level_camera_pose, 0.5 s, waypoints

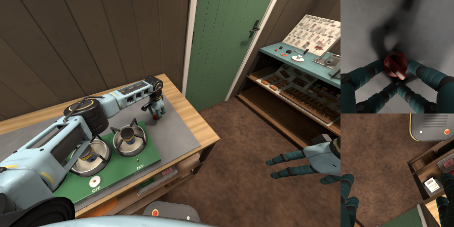R 370 392 103, 0 100 -1, -99 0 11, 112, tips 19 -66 131, 19 66 131, -19 66 131, -19 -66 131. L -77 585 475, 0 100 0, -71 0 71, 27, tips 18 19 131, 19 -24 130, -19 -6 130, -19 6 130. Base. Camera 611, 0 77 64, 100 0 0
R593598276500600499401500511112t500500500i500500500m500500500r500500500 L481646369500600500429500571027t500500500i500500500m500500500r500500500 B500500500

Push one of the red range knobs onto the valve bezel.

R593598276500600500401500512112 L481631357500600500467500594013t500491497i500514497m500512495r500488495
